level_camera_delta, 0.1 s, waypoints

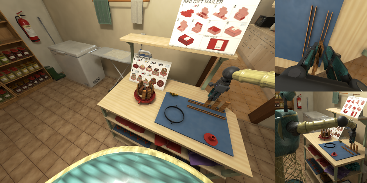R 612 578 531, 0 100 -1, 45 1 89, 26. Base. Camera 712, 0 70 72, 100 0 0

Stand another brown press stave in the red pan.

R500510499500501500500 B500500500
